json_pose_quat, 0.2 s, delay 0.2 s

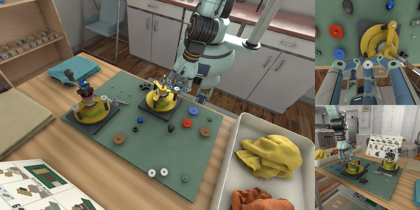R 342 2 118, 7 -12 -99, -46 -89 7, 19, tips 0 -17 145, 16 7 146, -14 10 146. Base. Camera 821 136 553, -60 -27 -75, -49 87 8
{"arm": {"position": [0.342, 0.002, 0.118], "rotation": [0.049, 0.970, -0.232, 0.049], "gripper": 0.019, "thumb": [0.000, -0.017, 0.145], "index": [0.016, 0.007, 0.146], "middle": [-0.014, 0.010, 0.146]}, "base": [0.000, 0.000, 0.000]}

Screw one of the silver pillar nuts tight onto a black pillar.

{"arm": {"position": [0.343, 0.000, 0.120], "rotation": [0.075, 0.966, -0.235, 0.074], "gripper": 0.026, "thumb": [0.000, -0.020, 0.144], "index": [0.018, 0.010, 0.146], "middle": [-0.018, 0.011, 0.146]}}
